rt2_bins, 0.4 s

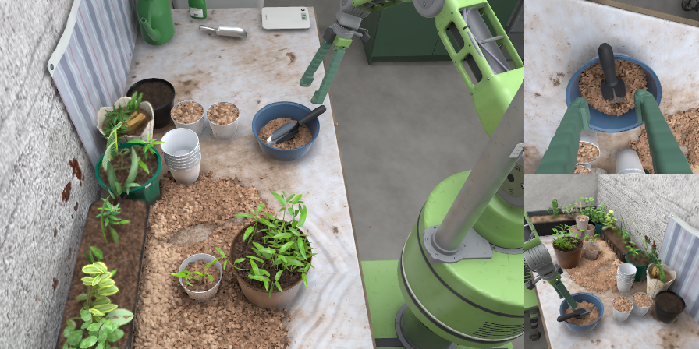R 701 336 226, -12 34 -93, -94 -34 0, 70. Camera -461 540 1263, 62 -2 -79, -3 -100 0

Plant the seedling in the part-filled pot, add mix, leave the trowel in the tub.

0 128 128 135 128 128 128 128
